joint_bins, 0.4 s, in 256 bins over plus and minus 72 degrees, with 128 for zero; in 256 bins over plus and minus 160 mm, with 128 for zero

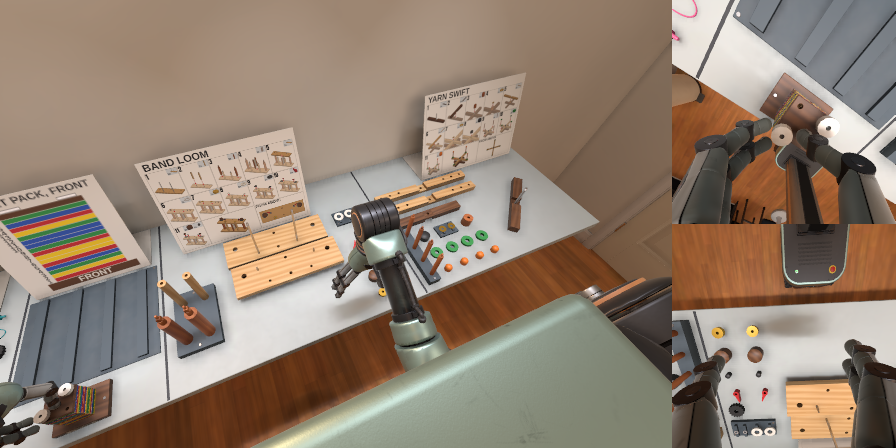R joints -1 -6 116 -6 -115 -93, 393 -216 135, 0 0 -100, 0 100 0, 126, tips 0 -75 146, 12 74 147, -12 74 147. L joints -9 52 95 52 -85 126, 385 493 101, 0 -1 -100, 53 -85 0, 26, tips 0 22 146, 12 -21 147, -12 -21 147. Torso joints 887. Base. Camera 121 -27 787, 56 -23 -80, -38 -92 0

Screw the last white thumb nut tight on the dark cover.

128 128 128 128 128 128 255 128 128 128 128 128 128 128 128 128 129 127 128 127 128 192 25 128 122 127 128 133 127 128 133 127 128 128 128 128
